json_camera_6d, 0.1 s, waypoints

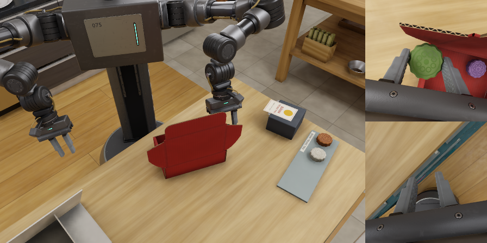R -401 103 1061, 29 84 46, -95 31 3, 30. L 153 27 1064, 16 90 40, -94 26 -20, 52. Base. Camera 938, -3 -69 -73
{"right": {"position": [-0.401, 0.103, 1.061], "rotation": [0.117, 0.446, -0.888, -0.949, 0.312, 0.032], "gripper": 0.030}, "left": {"position": [0.153, 0.027, 1.064], "rotation": [0.289, 0.346, -0.892, -0.943, 0.262, -0.204], "gripper": 0.052}, "base": [0.000, 0.000, 0.000]}

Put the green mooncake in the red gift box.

{"right": {"position": [-0.401, 0.103, 1.061], "rotation": [0.117, 0.442, -0.889, -0.950, 0.311, 0.030], "gripper": 0.030}, "left": {"position": [0.098, 0.057, 1.077], "rotation": [0.285, 0.349, -0.893, -0.946, 0.254, -0.203], "gripper": 0.049}, "base": [0.000, 0.000, 0.000]}
